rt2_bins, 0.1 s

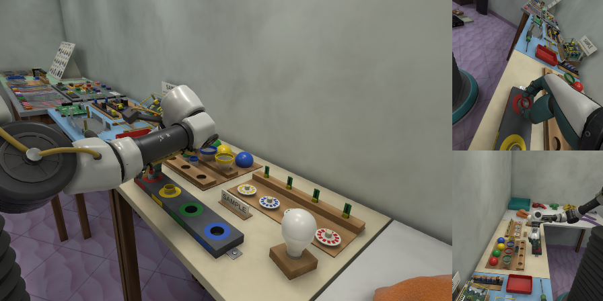R 422 -281 42, -10 8 -99, 52 85 2, 20, tips 15 29 124, 23 63 126, 6 63 125, -10 42 56, -22 41 51. Base. Camera -51 -738 372, 82 42 -39, 48 -88 4

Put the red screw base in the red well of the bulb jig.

0 128 128 128 127 126 129 242 128 128 128 128 128 128 128 128 128 128 128 128 128 128 128 128 128 128
